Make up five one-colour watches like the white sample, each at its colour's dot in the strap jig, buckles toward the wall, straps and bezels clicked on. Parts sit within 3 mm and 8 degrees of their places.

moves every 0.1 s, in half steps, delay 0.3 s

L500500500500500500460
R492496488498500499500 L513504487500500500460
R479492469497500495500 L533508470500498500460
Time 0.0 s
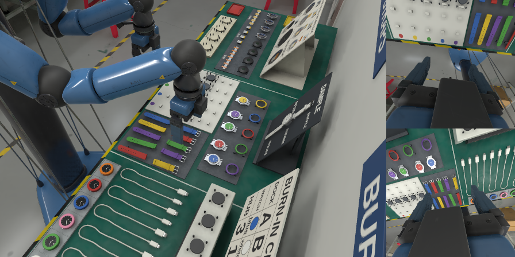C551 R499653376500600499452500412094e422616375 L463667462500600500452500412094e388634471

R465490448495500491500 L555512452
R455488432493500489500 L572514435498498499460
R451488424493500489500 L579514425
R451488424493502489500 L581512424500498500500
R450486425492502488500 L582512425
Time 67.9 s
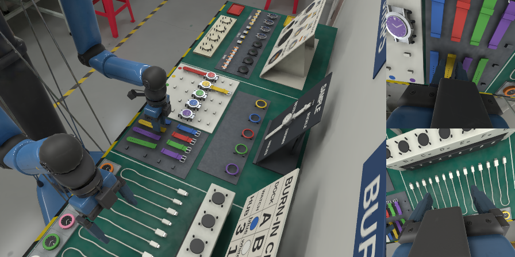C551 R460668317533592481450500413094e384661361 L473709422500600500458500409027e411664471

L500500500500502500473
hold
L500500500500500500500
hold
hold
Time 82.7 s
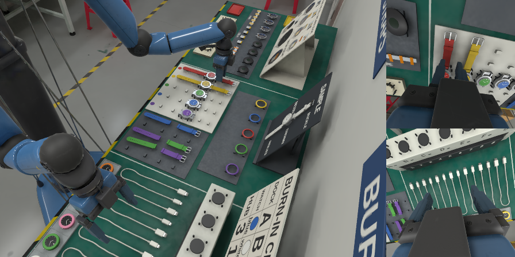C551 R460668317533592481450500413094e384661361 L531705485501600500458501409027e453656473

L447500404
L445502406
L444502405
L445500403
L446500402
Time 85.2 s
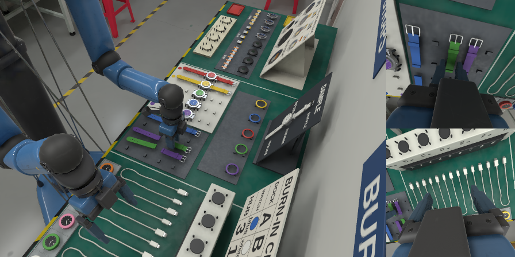C551 R460668317533592481450500413094e384661361 L487711405500600500458500409027e427663457

L500498500500500500473
hold
hold
hold
hold
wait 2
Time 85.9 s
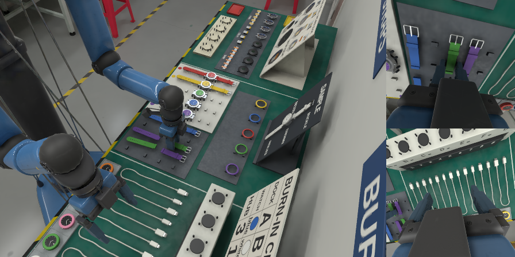C551 R460668317533592481450500413094e384661361 L487711405500600500458500409020e427663457

hold
L500482500
L502466504
L515464525
L531474551
L543486571
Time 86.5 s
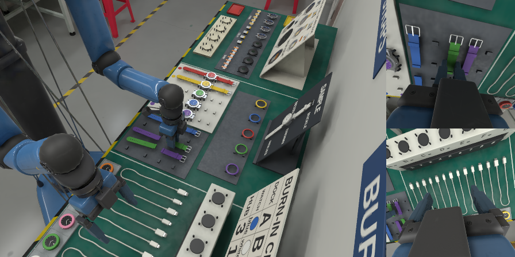C551 R460668317533592481450500413094e384661361 L487708405500600500458500409019e428663457

L551494583
L553500587
L554500586
L554500586
L553500587
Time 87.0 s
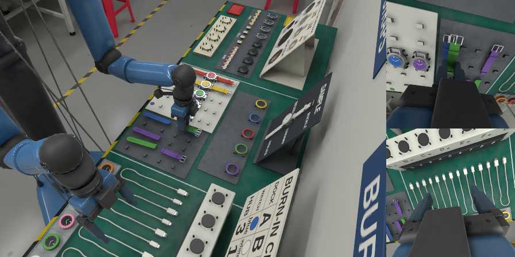C551 R460668317533592481451500413094e384661361 L498704424499600500458499409019e429663460

L553500587
L554500586
L554504586
L551508583
L539516566
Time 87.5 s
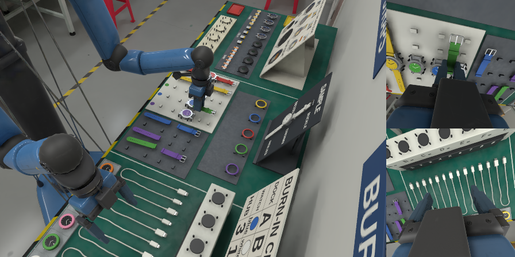C551 R460668317534592481451500413094e384661361 L513704448499600500458499409019e436662464

L527522543
L513516519
hold
hold
hold
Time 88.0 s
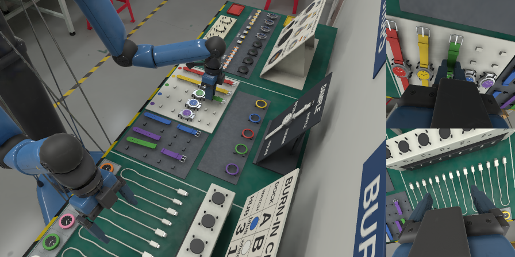C551 R460668317533592481451500413094e384661361 L522708463499600500458500409019e443660467

L499500502
hold
L500504500
L500506500
L500506500
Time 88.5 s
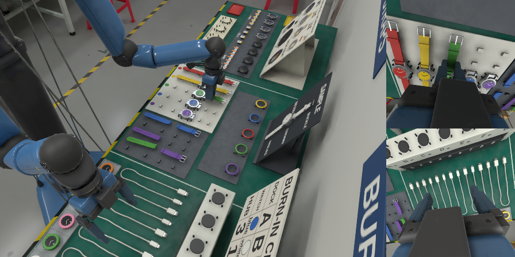C551 R460668317533592481450500413094e384661361 L522708463500600500458500409019e443660467

L500510500
L500516500
L499520502
L499524502
L499526502
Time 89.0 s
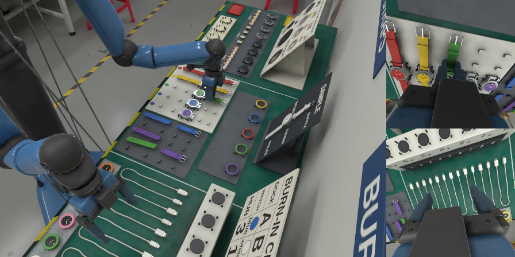C551 R460668317534592481450500413094e384661361 L522711463499600500458500409019e443660467

L497522500
L497514500
L497500500
L497492500
hold
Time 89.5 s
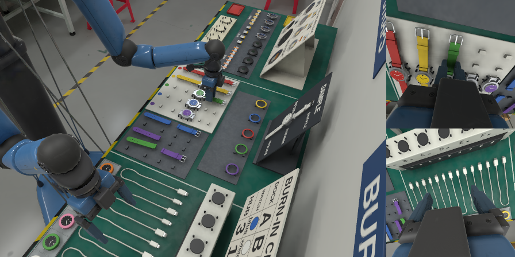C551 R460668317534592481450500413094e384661361 L522711463501600500458500409019e443660467

L500492500
hold
L500498500
hold
L500502500500500500510
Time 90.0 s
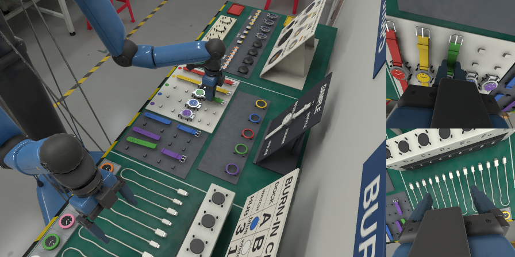C551 R460668317534592481450500413094e384661361 L522710463500600500458500409019e443660467

L500504500500500500508
L500506500
hold
hold
hold
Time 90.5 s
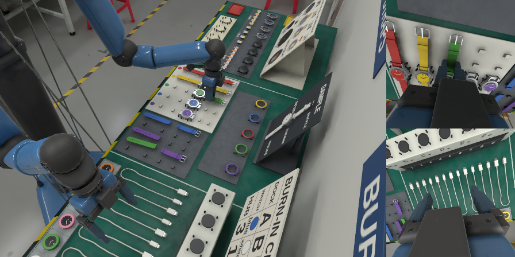C551 R460668317533592481450500413094e384661361 L522711463500600500458500409019e442660467

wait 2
L500486500
L495470496
L478466477
L456474456500498500500
L440484438500496500500
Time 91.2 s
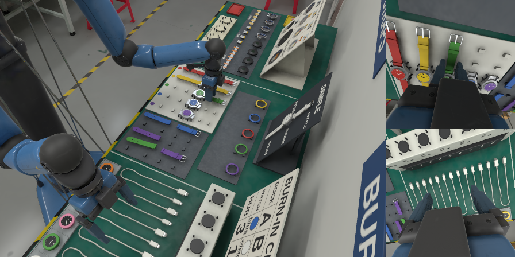C551 R460668317533592481450500413094e384661361 L522708463500600500458500409027e443660467

L430494427500496500500
L427500425500496500500
L427502425499496502500
L430500424499496502500
L430500424499496502500
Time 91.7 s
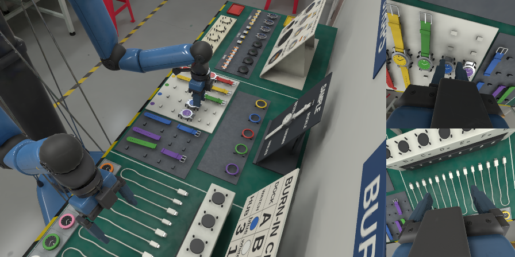C551 R460668317533592481450500413094e384661361 L506704446501600501461501408027e430663464

L427502425499496502500
L427502425499496502500
L428500423499496502500
L428500423499496502500
L428502423
